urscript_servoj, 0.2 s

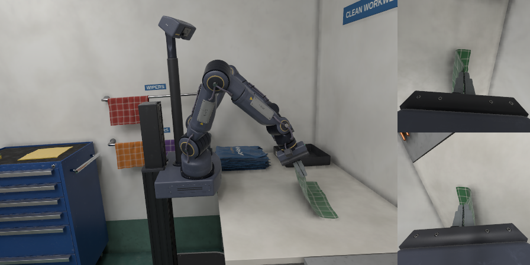R joints 33 21 24 114 -54 24 -51, 492 -306 999, 45 1 -89, -88 19 -44, 2. L joints -18 40 3 100 -46 27 -45, 552 42 1001, 43 -15 -89, 89 -11 44, 2. Torso joints 577. Base. Camera 119 -1312 1420, -3 97 -22, 100 2 -7
servoj([0.5685, 0.3639, 0.4133, 1.9952, -0.9428, 0.4213, -0.8834]) # right
rq_move(250) # right
servoj([-0.3105, 0.6909, 0.0468, 1.7367, -0.7990, 0.4669, -0.7778]) # left
rq_move(251) # left
set_torso([0.577])
set_base([0.000, 0.000, 0.0000])

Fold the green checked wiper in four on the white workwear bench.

servoj([0.5239, 0.3550, 0.3273, 2.0837, -1.0611, 0.3356, -0.7599]) # right
rq_move(255) # right
servoj([-0.3634, 0.6879, -0.0315, 1.8322, -0.8608, 0.3731, -0.6845]) # left
rq_move(255) # left
set_base([0.000, 0.000, -0.0001])
